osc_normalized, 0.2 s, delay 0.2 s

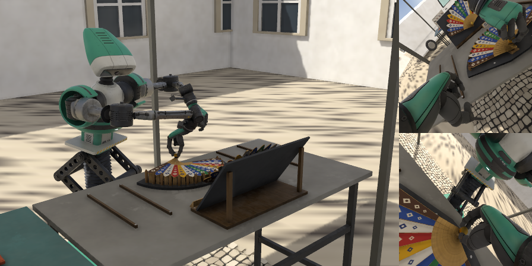R 471 -53 82, 0 0 -100, -99 11 0, 13, tips 16 34 123, 24 60 125, 6 64 124, -10 40 63, -21 40 56. L 456 202 120, 0 0 -100, -91 41 0, 17, tips 17 -24 107, 17 -69 108, 7 -43 74, -10 -40 66, -21 -39 60. Base. Camera 1425 -1797 757, -41 87 -28, 90 43 -1

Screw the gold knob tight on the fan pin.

[-0.010, 0.002, 0.000, -0.007, 0.012, -0.441, 1.00, -0.007, -0.018, 0.012, 0.000, 0.015, 0.012, 0.000, 0.000, 0.000, 0.000, 0.000, -0.017, -0.003, -0.001, -0.010, 0.000, 0.000, 0.000, 0.000, 0.000, 0.000, 0.64, 0.000, 0.000, 0.000, 0.000, 0.000, 0.000, 0.000, 0.000, 0.000, 0.000, 0.000, 0.000, 0.000, 0.000, 0.000, 0.000, 0.000, 0.000]
